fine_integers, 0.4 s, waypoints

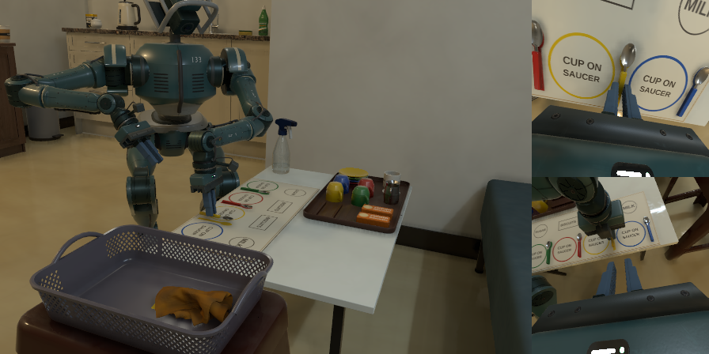R 467 -116 176, 45 54 -71, 77 -64 0, 17. L 547 31 35, 8 11 -99, 77 -64 0, 9. Base. Camera 1752 -201 543, -90 30 -31, 30 95 4
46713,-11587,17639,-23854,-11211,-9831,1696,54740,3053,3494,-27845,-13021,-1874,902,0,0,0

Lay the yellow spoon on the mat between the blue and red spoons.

46727,-11536,17603,-23854,-11210,-9832,1696,54683,3021,2306,-27903,-13101,-1926,2402,0,-5,-1
